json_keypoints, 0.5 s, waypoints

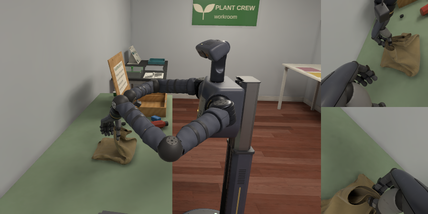R 593 -75 969, -7 -1 -100, 100 6 -7, 1, tips 16 40 123, 19 58 126, 3 56 126, -13 49 122, -28 50 109. L 563 133 1042, 0 0 -100, -59 81 0, 51, tips 15 -14 125, 21 -80 126, 4 -80 125, -12 -81 122, -28 -83 110. Base. Camera 382 1268 1588, -3 -94 -33, -100 3 2
{"right": {"points": [600.9, -74.2, 1089.1, 582.2, -75.7, 970.1, 603.3, -74.4, 968.7], "thumb": [15.9, 40.5, 123.2], "index": [19.5, 57.6, 126.1], "middle": [3.1, 55.6, 125.7], "ring": [-12.8, 48.9, 121.6], "little": [-27.6, 50.2, 109.4]}, "left": {"points": [563.5, 132.7, 1162.0, 541.9, 161.3, 1042.1, 584.2, 103.9, 1042.0], "thumb": [14.8, -13.6, 124.6], "index": [21.0, -79.7, 125.6], "middle": [3.9, -80.1, 125.2], "ring": [-12.2, -80.6, 121.5], "little": [-27.7, -82.9, 109.7]}, "base": [0.0, 0.0, 0.000]}

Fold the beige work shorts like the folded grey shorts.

{"right": {"points": [670.7, -77.7, 1052.5, 650.3, -78.3, 933.8, 670.2, -77.3, 932.1], "thumb": [18.3, 61.9, 113.9], "index": [19.6, 40.3, 119.2], "middle": [4.1, 47.9, 121.6], "ring": [-12.8, 49.3, 121.6], "little": [-27.5, 50.2, 109.4]}, "left": {"points": [563.7, 132.9, 1162.0, 541.9, 161.5, 1042.0, 584.4, 103.9, 1041.9], "thumb": [15.0, -13.7, 124.6], "index": [21.0, -79.4, 125.6], "middle": [3.9, -80.2, 125.2], "ring": [-12.2, -80.8, 121.5], "little": [-27.6, -82.9, 109.7]}}
